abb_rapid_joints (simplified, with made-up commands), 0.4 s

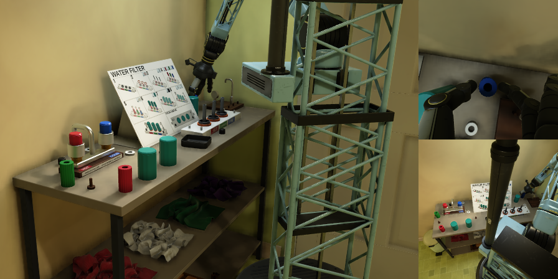R joints -9 51 9 100 23 13 27, 773 265 923, 23 28 -93, 82 -58 3, 45, tips 0 -37 176, 30 121 160, 0 32 178, -30 125 157. Torso joints 637. Camera -1373 762 1400, 92 -25 -30, -25 -97 3
MoveAbsJ [-9.1,50.8,9.4,100.2,22.8,13.2,27.4], v10, fine, tool0;
g_MoveTo 45.0;
Set_thumb [0.0,-36.5,175.9];
Set_index [30.3,121.4,160.0];
Set_middle [0.0,31.8,178.4];
Set_ring [-30.3,124.6,156.7];
Set_torso [636.7];

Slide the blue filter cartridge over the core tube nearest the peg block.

MoveAbsJ [-8.9,51.6,9.7,100.0,22.8,12.6,27.1], v20, fine, tool0;
g_MoveTo 20.3;
Set_thumb [0.0,-32.1,175.9];
Set_index [30.3,124.4,157.1];
Set_middle [0.0,21.5,178.5];
Set_ring [-30.3,124.4,156.9];
